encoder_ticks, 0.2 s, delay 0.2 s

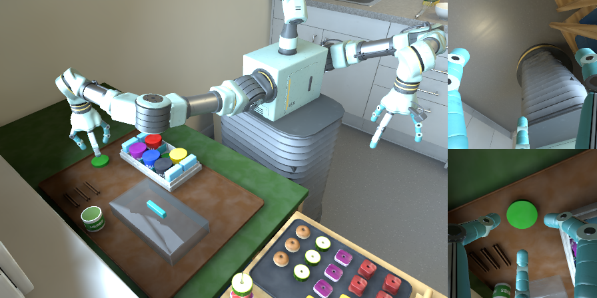R joints 153 76 25 77 39 116 -68, -202 -690 858, 0 0 -100, 68 74 0, 67, tips 0 -41 147, 36 20 146, -36 21 147. L joints 115 11 -89 88 -106 119 -51, 452 -11 946, 0 0 -100, 0 -100 0, 142, tips 0 82 147, 71 -41 147, -71 -41 147. Torso joints 162. Base. Camera 756 -896 1547, -60 48 -63, 64 77 -2
3793,2914,2334,2929,2496,3372,1273,67,0,-41,147,36,20,146,-36,21,147,3354,2171,1038,3052,843,3399,1467,142,0,82,147,71,-41,147,-71,-41,147,162,0,0,2048

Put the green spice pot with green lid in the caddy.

3719,2933,2490,2961,2571,3242,1329,67,0,-41,147,35,20,146,-36,21,147,3354,2172,1038,3052,843,3399,1467,142,0,82,147,71,-41,147,-71,-41,147,162,0,0,2048
